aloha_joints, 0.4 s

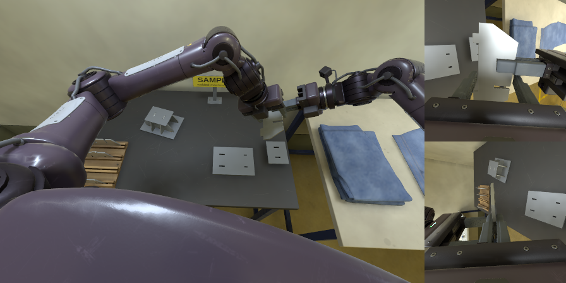R joints 67 42 -68 79 -65 32 -71, 544 -60 1172, -9 83 -54, 28 -50 -82, 5. L joints 64 27 -63 101 -71 -22 -23, 514 -51 1169, 28 -50 -82, 9 -84 54, 65. Torso joints 931. Base. Camera 122 19 1625, 48 15 -87, 29 -96 0
[1.118, 0.471, -1.101, 1.760, -1.235, -0.392, -0.397, 0.59, 1.166, 0.726, -1.185, 1.375, -1.129, 0.565, -1.242, 0.04, 0.931, 0.000, 0.000, 0.000]

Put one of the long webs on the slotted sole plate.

[1.120, 0.476, -1.098, 1.768, -1.241, -0.389, -0.391, 0.78, 1.166, 0.727, -1.184, 1.377, -1.129, 0.566, -1.241, 0.00, 0.931, 0.000, 0.000, 0.000]
